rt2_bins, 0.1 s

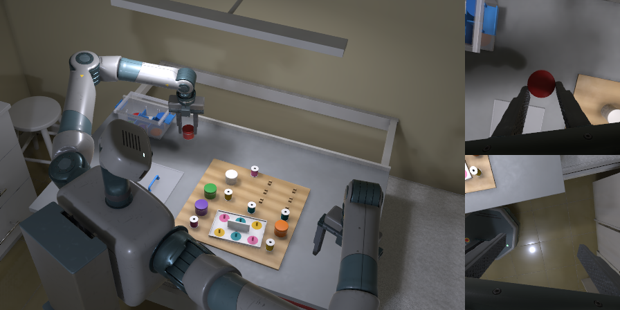R 334 -503 362, 0 0 -100, 0 -100 0, 128. L 621 310 153, 11 8 -99, 61 -79 0, 46. Base. Camera -430 -724 1431, 57 44 -69, 64 -77 4

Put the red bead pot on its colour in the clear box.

0 128 128 128 128 128 128 0 130 147 129 129 128 133 165 128 128 128
